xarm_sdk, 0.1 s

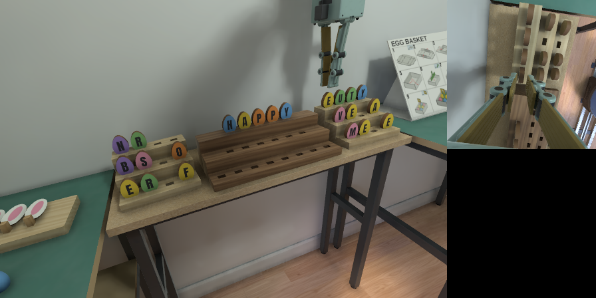R 967 -309 986, 0 1 -100, -100 1 0, 21. Base. Camera 370 234 1144, 86 -24 -44, -32 -94 -11
arm.set_servo_cartesian([967.1, -309.5, 986.1, 179.9, 0.3, -90.4])
arm.set_gripper_position(100)
base.move(0.0, 0.0, 0.0)

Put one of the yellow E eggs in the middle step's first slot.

arm.set_servo_cartesian([967.3, -309.5, 983.9, 180.2, -0.2, -90.4])
base.move(0.1, 0.1, 0.0)
